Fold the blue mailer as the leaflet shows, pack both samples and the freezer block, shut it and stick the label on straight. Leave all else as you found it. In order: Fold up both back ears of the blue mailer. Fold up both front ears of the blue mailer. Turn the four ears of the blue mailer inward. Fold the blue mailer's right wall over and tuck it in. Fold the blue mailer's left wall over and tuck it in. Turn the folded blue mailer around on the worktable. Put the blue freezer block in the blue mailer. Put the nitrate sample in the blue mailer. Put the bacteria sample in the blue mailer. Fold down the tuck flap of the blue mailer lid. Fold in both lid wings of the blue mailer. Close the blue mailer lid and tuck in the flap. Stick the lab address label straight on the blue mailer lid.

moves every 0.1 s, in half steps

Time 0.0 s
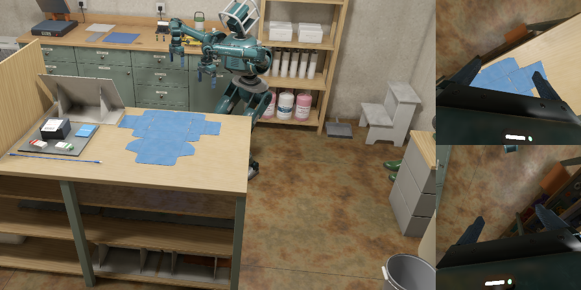C534 R433757879500600500567500426110e426713952 L488747776501600500567499426110e560704789

hold
R500496500 L500496500
R500488500e500488500 L500486500e500488500
R500474500e500472500 L500474500e500472500
R500462500e500462500 L500464500e500462500
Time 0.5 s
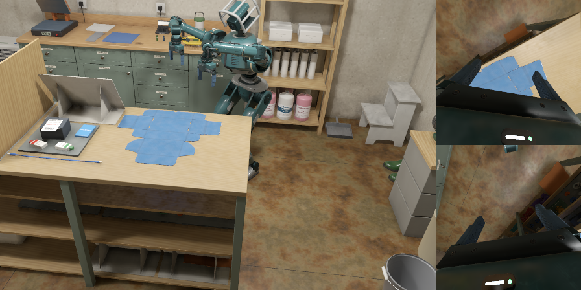C534 R433753879500600500567500426110e426710952 L488743776501600500567499426110e560701789

R500454500e500458500 L500454500e498458501
R500448500e502456499 L500448500e498456501
R500454500e500458500 L500454500e498458501
R500460500e500460500 L500460500e500460500
R500462500e500460500 L500462500e500460500
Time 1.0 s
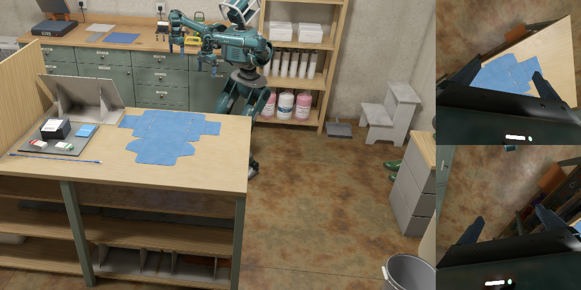C534 R433740879500600500567500426110e426698952 L488730776501600500567499426110e559689790

R500460500e500460500 L500460500e500460500
R500460500e500460500 L500460500e500460500
R500460500e500460500 L500460500e500460500
R500462500e500460500 L500462500e500460500
R500462500e500460500 L500462500e500462500
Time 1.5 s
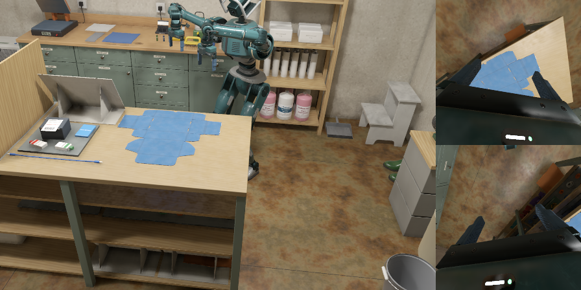C534 R433729879500600500567500426110e426687952 L488719776501600500567499426110e559678790

R500462500e500462500 L500462500e500462500
R500462500e500462500 L500462500e500462500
R500462500e500462500 L500462500e500462500
R500464500e500464500 L500464500e502464499
R500472500e498466501 L500472500e503466498
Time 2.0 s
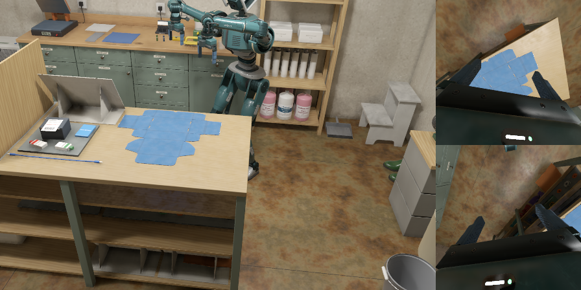C534 R433719879500600500567500426110e426676952 L488708776501600500567499426110e560667789

R500486500e498476501 L500486500e503474498
R500496500 L500496500
hold
hold
hold
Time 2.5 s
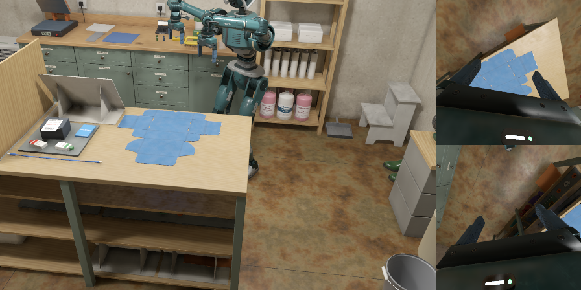C534 R433718879500600500567500426110e426673952 L488707776501600500567499426110e560664789

hold
B502499502
B508497510
B517494522
B527490534
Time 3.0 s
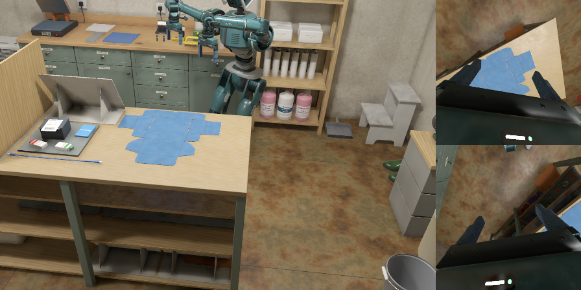C534 R430717872500600500570500429110e421673947 L489707771501600499571499429110e560664788

B535487544
B543485554
B550483562
B555481568
B558481572
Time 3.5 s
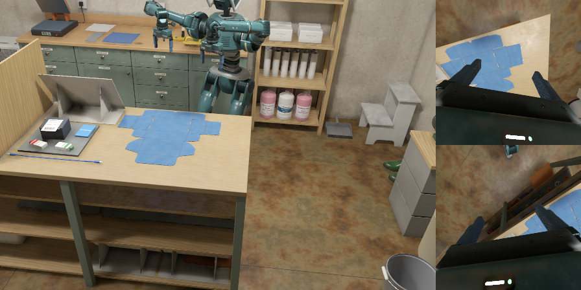C534 R415718834500600500585500447110e392673908 L496707749501600500585499447110e562664783

B560481575
B560481576
B559481575
B557481571
B553482566
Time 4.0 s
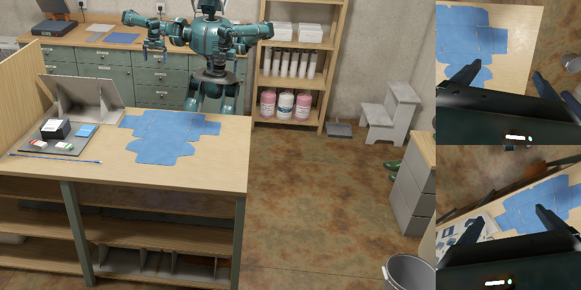C534 R411718783500600500596500473110e368673847 L512707725501600500596499473110e566664776

B547484559
B540486550
B532489540
B523492530
B513495518
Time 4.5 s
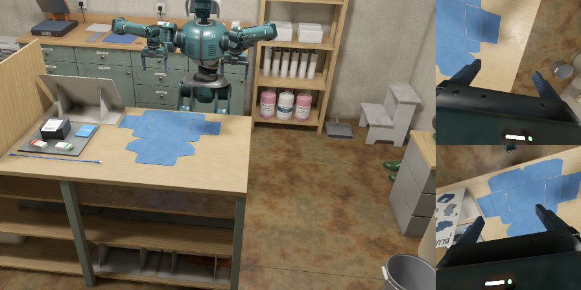C534 R415718755500600500599500488110e362673807 L525707714501600500599499489110e570664772

hold
hold
hold
hold
hold
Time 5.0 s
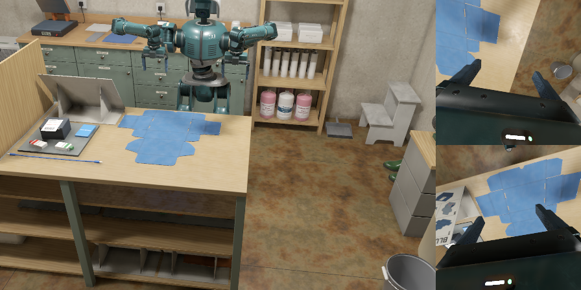C534 R416718755500600500599500489110e362673805 L525707714501600500599499489110e570664772

hold
hold
R487538506500500497460 L475542494500498503460
R473576511499500496460 L452584487497498505460
R467590513499500493460 L442600485497498505460
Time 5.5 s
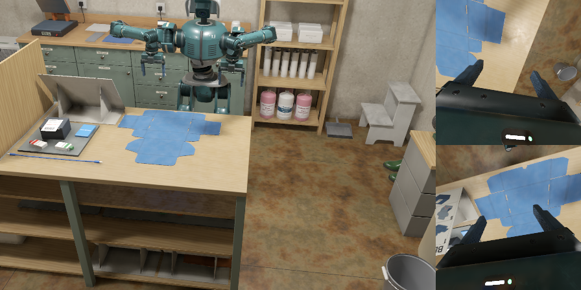C534 R412728756502600500599498489096e358678807 L518719712498600499600501490097e569668769

R470588514499500493460 L443598486498496507460e480532475
R470588514499500493460 L444598488496496508460
R470588514499500493460 L446598487495498507460
R470588514498500494462e482534532 L443598486495498507461
R470586514499500496500 L443596486496496508500
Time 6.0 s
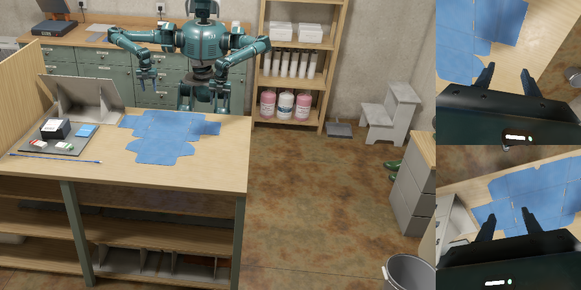C534 R404753760509600499599491489051e351690816 L502746708492600496600507493052e562679762

R470586514501500494500 L446596487496498508500e464544477
R470588514499500493500 L446598487495498507500e457544478
R469586512498502494500 L443598486497496505500e451550480
R469586512498502494500 L443596486497496505500
R476586511498500494500 L449598487495498507500
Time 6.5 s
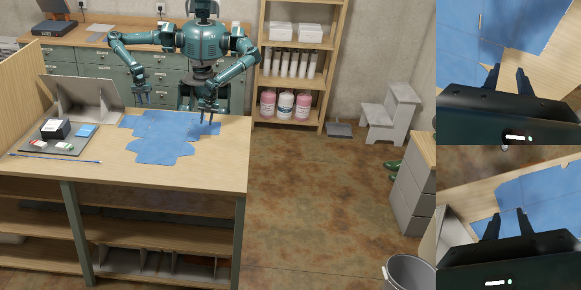C534 R395777764514599498598486489035e348698823 L487774705487599493599513496035e549693756

R483582508499500496500 L456598489495498507500
R491560505 L471580492
R497536500 L486556496
R500522500 L496536498
R500516500 L498524501e493512501
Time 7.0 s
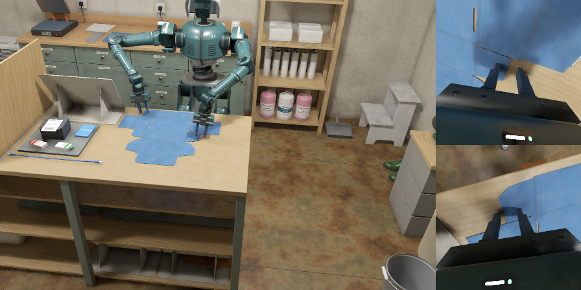C534 R393790765516599498598484489035e348702822 L481790704485598491599515496035e541706755

R500510500 L500512500e496498501
L500512500501500502500
hold
hold
R512502486 L490506513
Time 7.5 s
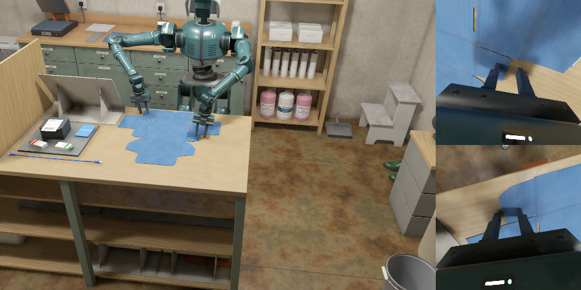C534 R393790765515599498598485488035e349703821 L481790704485598490599515496035e540706755

R526500474e511496466 L486500524
R543500474e515494458 L505500519
R549498484499498498500 L535500503
R551500490 L553500493
R552500492 L555500492
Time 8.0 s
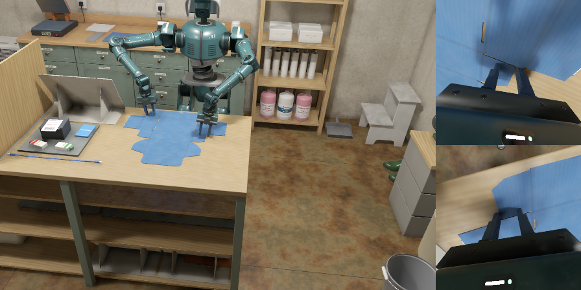C534 R405790760515599499598485489035e352702811 L488790706484598491599516496035e546704755

R551500493 L553500493
R549500494 L552500495
R548500493 L553500493
R549500491 L553500493e535494508
R548500493499498498500 L552500495e533492510
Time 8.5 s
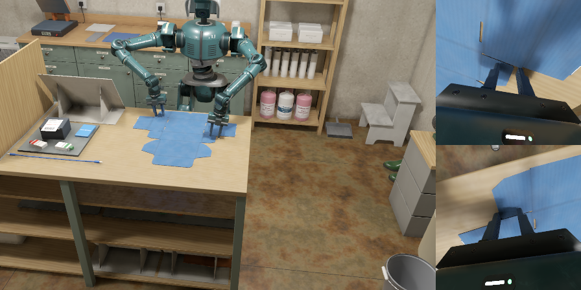C534 R419790758515599498598485489035e358703802 L502790705484598491599516496035e557703757

R546500494 L546500494e526494507
R528500496 L529500495e518498506
R509500498
L500500500499500498500
hold
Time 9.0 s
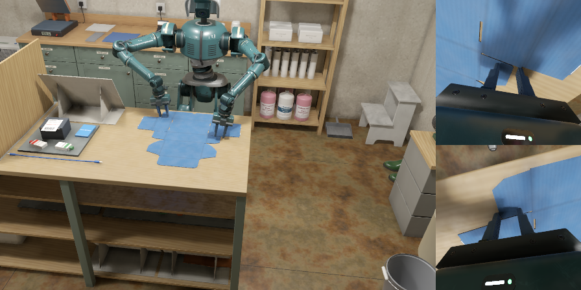C534 R424790757516599498598484490035e361704798 L507790704484598491599515496035e561703758

hold
R497484502 L503482498
R492468496 L507468492502500499500
R486476457501500502500e509480485 L506478485508506494500
R483492414501500504500 L501498476514512489500
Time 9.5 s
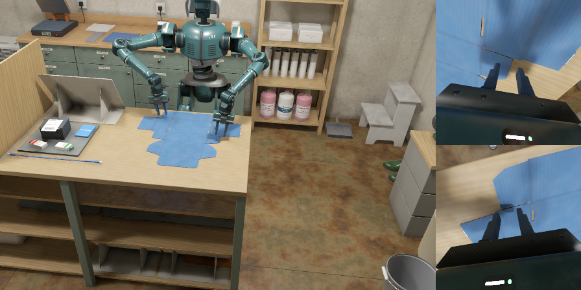C534 R421786751515599498598485490035e361701797 L509786701487599495599512493035e560701758

R482498394502502506500 L499512476513512490500
R482500394501502504500 L498516484508508494500
R484498393498500504500 L499514493503504498500
R484498393499500506500 L500514497
R482504394 L500512497
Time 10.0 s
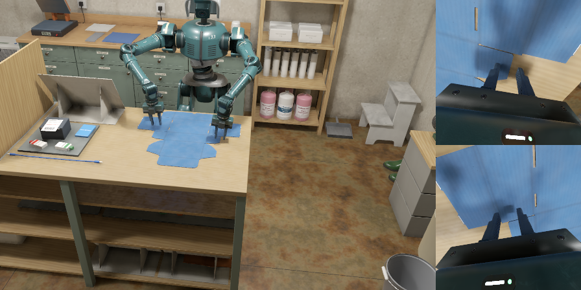C534 R416785721510599500599490489035e374704784 L508789698491600501599509489035e551707756

R483508398499502506500 L499510498
R488520430 L497508500
R497530464 L499508498
R499530486 L500508500
R501524494 L500510500
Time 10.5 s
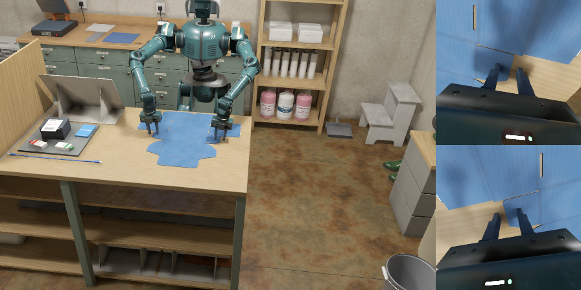C534 R414791708508600500599492488035e388711775 L508791698491600501599509489035e550708756

hold
hold
R505506496 L493506501
R511502494 L488500502
R515502493 L483500501
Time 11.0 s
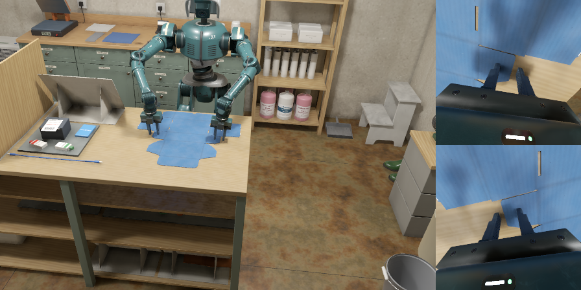C534 R415791708508600499599492488035e389711775 L507791698492600501599508489035e549708756

R516502498 L483502501
R514502499 L486502501
R513502500 L487500503
R510492500 L488492502e493488498
R510482500 L488480502
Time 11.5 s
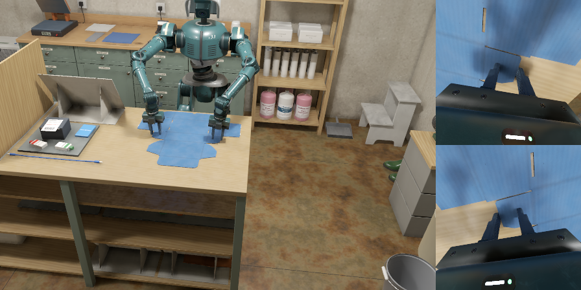C534 R417790707507600499599493488036e391711774 L504790698492600501599508489037e547707755

R513474500 L488472502
R516472500 L485472504
R519472498 L481474502
R519474498 L480474503
R522476498 L477476503
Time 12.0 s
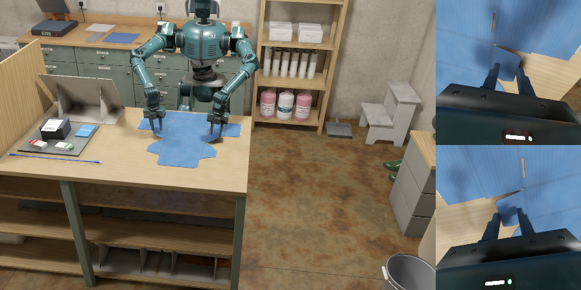C534 R419782707507600499599493488036e390707774 L502782698493600500599507489037e548703755

R523480497 L477480503
R519490498
L488500502
hold
hold
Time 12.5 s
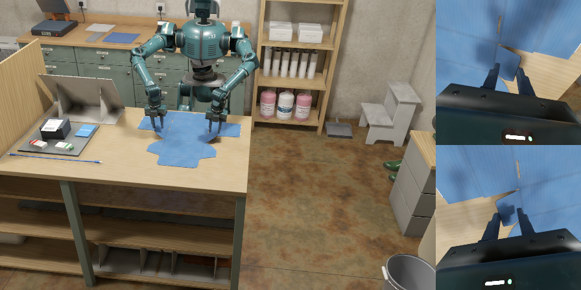C534 R421780707507600499599493488036e391705774 L501780699493600500599507489037e547701755

R493506501493500485500 L507508499497502515500
R478508502486502473500 L523510497492502529500
R471516502483504465500 L530516496489502537500
R474520503479504461500e432528549 L526520497486504544500
R484526502476504457500 L516528500485506545500e575546533
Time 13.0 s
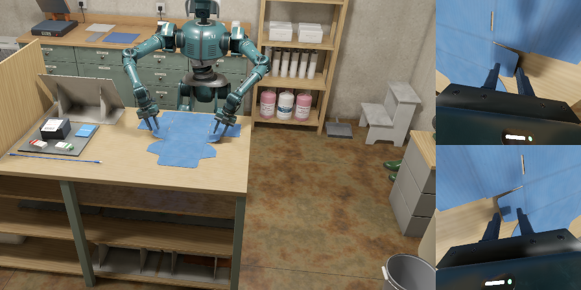C534 R416784708534593484593464489035e377710782 L506784698462592492592536484035e564707760

R497528500479502461500 L506530501485506542500e555548531
R512518498489502476500 L490516500490502526500
R523502497495502491500 L477502503
R526486497499500498500 L472486504
R524478499 L477478503
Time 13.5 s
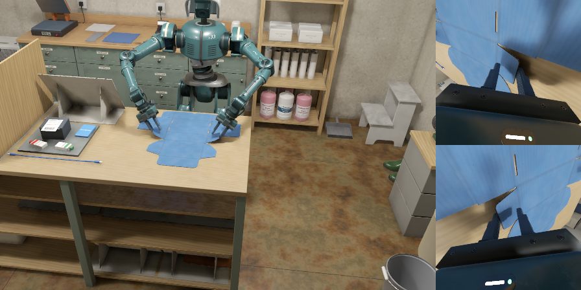C534 R420785707547585476586450491035e372716787 L502785699448585488585549480035e570712763

R526470497502500506500 L474470503502500496500
R532464498505500509500 L468466505504500492500
R536466497505500509500 L463466504504498489500
R542472495505500509500 L458472505503498490500
R545484495505500506500 L454482506502500493500
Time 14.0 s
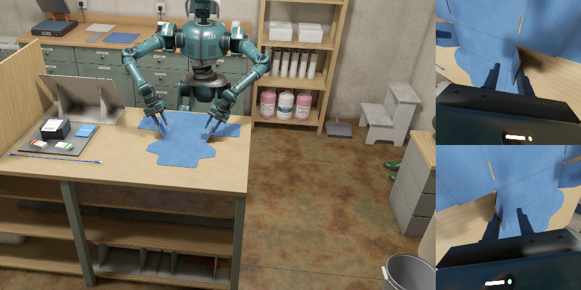C534 R430777706541589480590457489035e376709783 L492777700455589489589543482035e565705760

R549492494 L451492506502500496500
R551504493501500502500 L448504505e463498489
R549514494 L449514507e460500488
R545524495 L454524506
R540534496 L461534505
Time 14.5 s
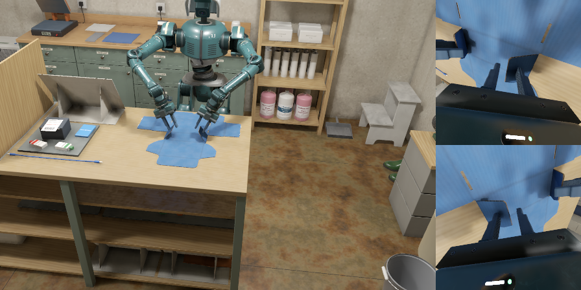C534 R443780704540590480590458489035e385709777 L479780702456589490589541482035e554705757

R533542497 L468542505
R526542497 L476542501
R514526499 L486526501
hold
L497504500501500502500
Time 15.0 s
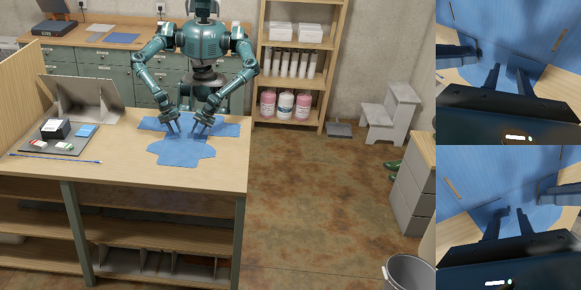C534 R447786704539590480590458489035e390713775 L475786702457590490589541482035e549710756

R503498500 L500498500503500500500
R490462500504498505500 L512460498502498493500
R475422504507498512500 L524420499504498486500e513436497
R466406522509498518500 L536406513506498482500
R467420542512498518500 L540420532509498480500
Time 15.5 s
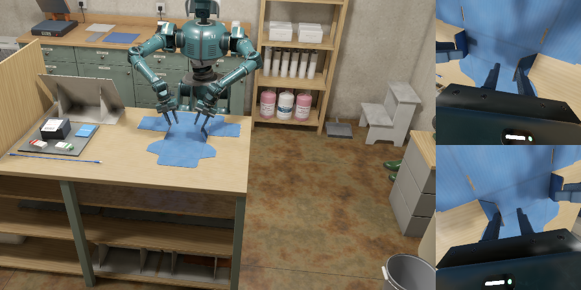C534 R442771707530594486594468488035e387704775 L481771704467594493594532485035e551699756

R472454571514496517500 L541454562511498481500
R477488597514496514500e456460528 L544488588512500483500e542454515
R474508605513496513500 L549508597510500484500
R468516605510498513500 L553518593507500487500
R461528599506498511500 L560528585506500488500
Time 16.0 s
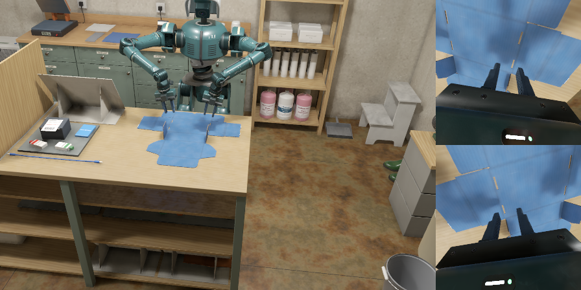C534 R435770733518598496598482488035e375695783 L494770727481598500597519488035e564688760

R457536593505498509500 L565536579503500490500e553490525
R454538590503500508500 L567538577501500492500e551492526
R453538589503500508500 L567540577501500492500e555510528
R453542589503500510500 L564542574501500489500e555526528
R458548582503500510500 L560548570501500489500e552538527
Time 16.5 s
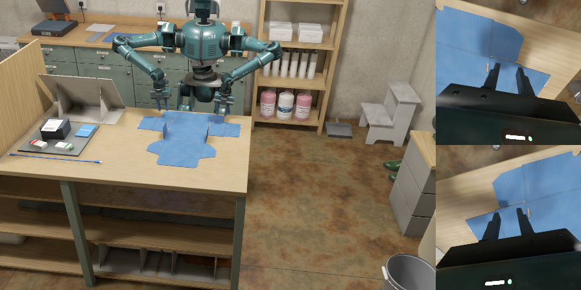C534 R422781758510600498599490488035e362696796 L512781748490599501599510488035e579689768

R475552555 L539554549e531544516
R488556527 L517556525e507538502
R496546511 L506546508e496524495
R501528502 L500526500e493516495
L500512500
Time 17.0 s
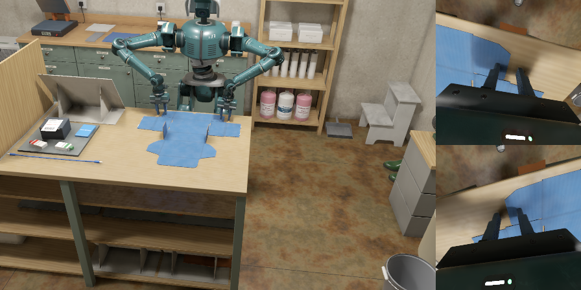C534 R420791764508600499599492488035e360701799 L516791753491600500599509488035e582697769

R502508499
L498508501
hold
R503506500 L497508502
R511504501 L487504506
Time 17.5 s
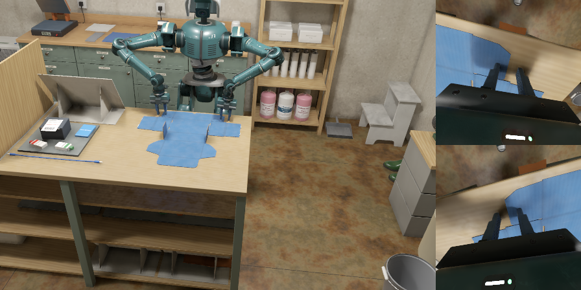C534 R420791764507600499599493488036e360701798 L515791753492600500599508488036e582698769

R521500504 L477500510
R524500504 L475500510
R517502502 L481500505
R514502499 L484502502
R514502499 L488500502
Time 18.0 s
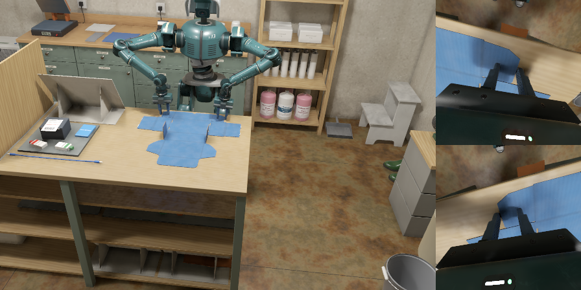C534 R424791764508600499599492488036e362701796 L510791755492600501599508488035e579698767

R512492498 L490492500
R510480500 L492480499
R512472498 L488472502
R514472499 L487470503
R516474498 L483472501
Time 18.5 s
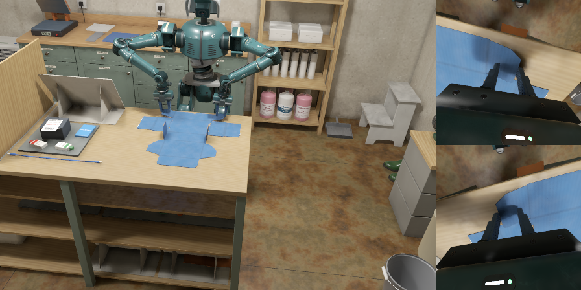C534 R425786764507600499599493488037e362699796 L509785755493600501599507489037e579696767

R519474498 L481474502
R522476498 L478476502
R522478498e508486491 L478480502e492486496
R519488498 L483488501
R512498498
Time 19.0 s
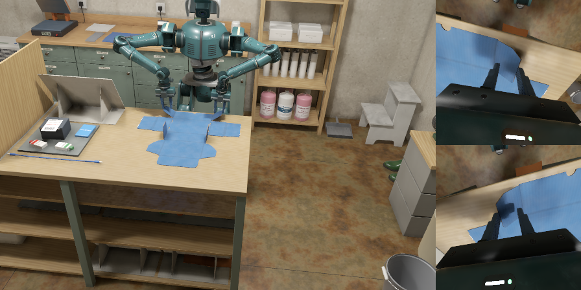C534 R428780764507600499599493488037e363696794 L507780756493600501599507489037e577692766

hold
hold
R493504501498500484500 L509504498502500516500
R478508502498500471500 L525508496502500529500
R471516502497500464500 L530516496503500536500
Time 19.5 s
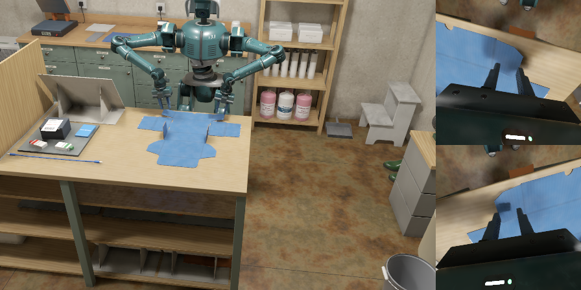C534 R425781764520598498597480488035e358698801 L510781755479598502597521489035e584695771

R476520501495500458500 L525522496505500542500
R486528501494500457500 L515530496506500543500
R496532498495500461500 L504532499505500539500
R510518497496500475500 L489518499501500524500
R525500496498500491500 L476500501e494502492
